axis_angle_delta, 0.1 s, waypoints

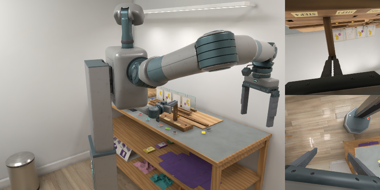R 443 -500 399, 0 0 -100, 0 100 0, 128. L 495 346 184, 87 49 2, -49 87 0, 7. Base. Camera -255 -1205 774, 29 91 -30, 95 -31 -2

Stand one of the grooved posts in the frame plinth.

right position: 0.1 0.1 0.0; rotation: 0.85 0.51 -0.12 0.3
left position: -0.2 0.0 -1.6; rotation: -0.23 0.97 0.04 1.1; gripper: 0.0
base: 0.0 0.0 0.0
